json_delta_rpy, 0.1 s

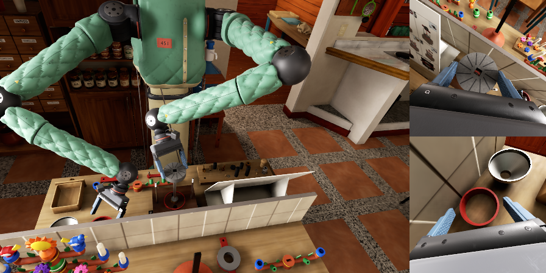R 674 -347 72, 50 -50 -71, -71 -70 0, 110. L 630 -56 273, 62 25 -74, 37 -93 0, 87. Base. Camera 1236 -127 975, -73 21 -65, 21 97 9

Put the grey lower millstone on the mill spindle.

{"left": {"position": {"x": -0.1, "y": 0.3, "z": -2.2}, "grip": 0.69}}
